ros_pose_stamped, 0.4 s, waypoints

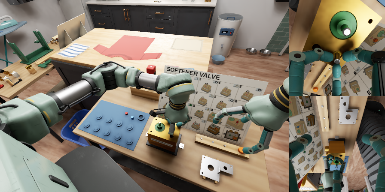R 516 -177 242, -8 26 -96, -97 20 14, 110, tips 0 -63 147, 55 31 147, -55 31 147. L 478 15 115, 0 0 -100, 22 98 0, 20, tips 0 20 132, 15 -8 132, -14 -8 132. Base. Camera 178 -125 651, 49 49 -72, 64 -76 -8
right_pose: {position: {x: 0.5159, y: -0.1771, z: 0.2423}, orientation: {x: -0.619, y: 0.773, z: 0.131, w: 0.050}}
right_gripper: {position: 0.1098}
right_thumb: {thumb_x: 0.0000, thumb_y: -0.0627, thumb_z: 0.1467}
right_index: {index_x: 0.0546, index_y: 0.0314, index_z: 0.1466}
right_middle: {middle_x: -0.0546, middle_y: 0.0314, middle_z: 0.1466}
left_pose: {position: {x: 0.4783, y: 0.0149, z: 0.1152}, orientation: {x: 0.110, y: 0.994, z: 0.000, w: 0.001}}
left_gripper: {position: 0.0197}
left_thumb: {thumb_x: 0.0000, thumb_y: 0.0204, thumb_z: 0.1320}
left_index: {index_x: 0.0148, index_y: -0.0076, index_z: 0.1321}
left_middle: {middle_x: -0.0141, middle_y: -0.0085, middle_z: 0.1316}
base: {forward: 0.0000, left: 0.0000, turn_left: 0.000}

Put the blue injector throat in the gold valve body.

right_pose: {position: {x: 0.5155, y: -0.1778, z: 0.2425}, orientation: {x: -0.619, y: 0.773, z: 0.131, w: 0.050}}
right_gripper: {position: 0.1097}
right_index: {index_x: 0.0538, index_y: 0.0309, index_z: 0.1470}
right_middle: {middle_x: -0.0538, middle_y: 0.0309, middle_z: 0.1470}
left_pose: {position: {x: 0.4795, y: 0.0290, z: 0.1552}, orientation: {x: 0.110, y: 0.994, z: -0.002, w: 0.002}}
left_gripper: {position: 0.0304}
left_thumb: {thumb_x: 0.0000, thumb_y: 0.0235, thumb_z: 0.1323}
left_index: {index_x: 0.0203, index_y: -0.0121, index_z: 0.1321}
left_middle: {middle_x: -0.0188, middle_y: -0.0112, middle_z: 0.1321}
base: {forward: 0.0001, left: 0.0001, turn_left: 0.000}
